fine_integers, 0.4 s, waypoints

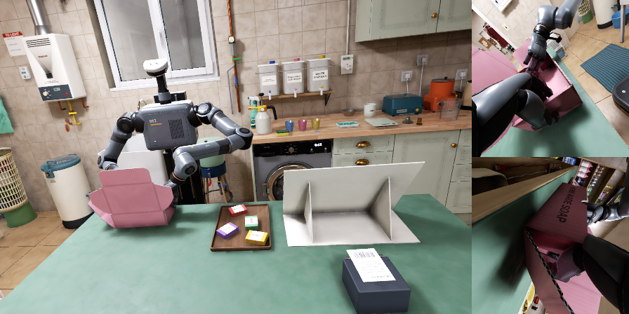R 539 -175 50, 91 -18 -37, 20 98 2, 0, tips 17 42 121, 24 56 123, 6 56 123, -13 42 56. L 519 35 48, -1 -4 -100, 7 100 -4, 25, tips 17 -29 123, 26 -70 124, 6 -72 124, -15 -70 121. Base. Camera 1535 335 614, -94 1 -35, 5 99 -10
53853,-17481,4966,2127,19416,-1154,0,1677,4204,12117,2431,5584,12341,560,5552,12269,-1349,4209,5631,51852,3514,4814,-1089,-31312,630,2544,1722,-2928,12255,2564,-7006,12429,560,-7237,12402,-1468,-7045,12104,0,0,0

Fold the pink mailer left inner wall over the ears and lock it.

53862,-17602,4075,2202,19067,-1130,0,2085,6432,11023,2338,4449,11842,560,4466,11687,-1330,4175,5701,51862,3430,3859,-1083,-31272,255,2551,1727,-2381,12355,2557,-6936,12543,560,-6939,12403,-1466,-6922,12104,3,0,5
